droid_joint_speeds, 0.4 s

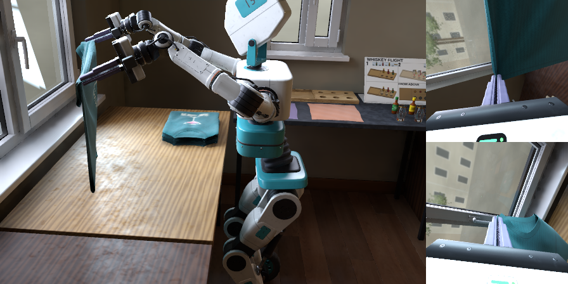R joints 107 9 -66 55 -142 73 -53, 769 -109 1299, 93 -6 -36, -37 -12 -92, 4. L joints 150 66 -119 93 68 -64 -46, 604 488 1299, 88 29 -37, -36 -10 -93, 3. Torso joints 318. Base. Camera 185 1745 1651, 3 -92 -39, -100 -4 2

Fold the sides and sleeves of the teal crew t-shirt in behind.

[0.03, -0.17, -0.01, -0.19, 0.03, -0.10, -0.04, 0.98, 0.08, 0.15, 0.03, 0.07, -0.05, -0.13, -0.07, 0.98, 0.000, 0.000, 0.000, -0.086]
